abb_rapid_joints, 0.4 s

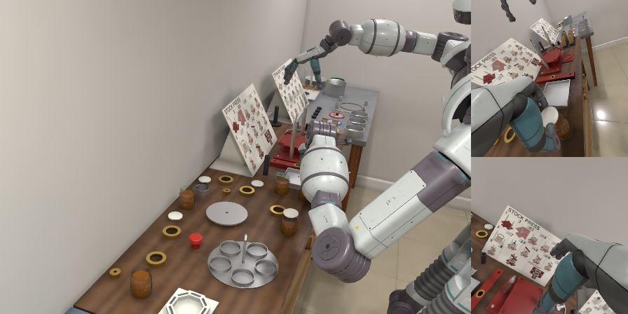R joints 91 89 -71 110 -104 59 -155, 619 -545 338, 0 0 -100, 100 0 0, 119, tips 21 -14 152, 30 130 154, 6 130 155. L joints 50 19 -59 118 36 -78 15, 490 -166 105, -4 -3 -100, -53 85 0, 25, tips 25 -27 133, 25 -89 135, 8 -56 78. Torso joints 525. Base. Camera 307 1305 862, 27 -86 -43, -94 -33 7
T_ROB_R: MoveAbsJ [90.6,89.4,-71.3,110.3,-103.7,58.7,-155.4], vmax, fine, tool0;
T_ROB_R: g_MoveTo 119.0;
T_ROB_R: Set_thumb [21.4,-13.6,151.9];
T_ROB_R: Set_index [29.9,129.6,153.6];
T_ROB_R: Set_middle [5.8,130.3,154.5];
T_ROB_L: MoveAbsJ [50.4,18.7,-59.1,118.0,35.8,-78.4,15.3], vmax, fine, tool0;
T_ROB_L: g_MoveTo 25.2;
T_ROB_L: Set_thumb [24.8,-26.9,133.5];
T_ROB_L: Set_index [25.1,-88.8,135.2];
T_ROB_L: Set_middle [8.4,-56.2,78.2];
Set_torso [524.7];
Set_base [0.0,0.0,0.0];

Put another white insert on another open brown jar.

T_ROB_R: Set_thumb [21.2,-13.5,151.9];
T_ROB_R: Set_index [30.0,129.5,153.6];
T_ROB_R: Set_middle [5.7,130.2,154.5];
T_ROB_L: MoveAbsJ [48.3,19.4,-59.7,116.3,34.8,-75.0,14.1], vmax, fine, tool0;
T_ROB_L: g_MoveTo 10.0;
T_ROB_L: Set_thumb [25.1,-32.7,131.5];
T_ROB_L: Set_index [25.4,-83.5,133.6];
T_ROB_L: Set_middle [8.4,-55.6,78.8];
Set_base [0.1,0.0,0.0];
